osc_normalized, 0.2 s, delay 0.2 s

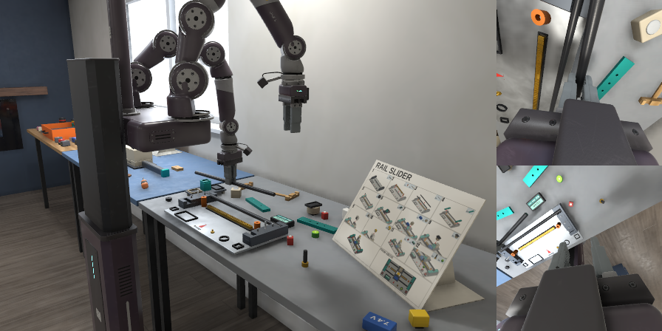R 302 -353 390, 0 0 -100, -35 -94 0, 39. L 371 65 119, 1 -1 -100, 99 13 1, 14. Base. Camera -502 -1185 567, 59 77 -24, 79 -61 -1

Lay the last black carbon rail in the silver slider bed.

[-0.004, 0.001, 0.002, 0.000, 0.000, 0.000, 0.18, -0.182, 0.002, -0.024, 0.002, 0.005, -0.027, 1.00, 0.000, 0.000, 0.000]
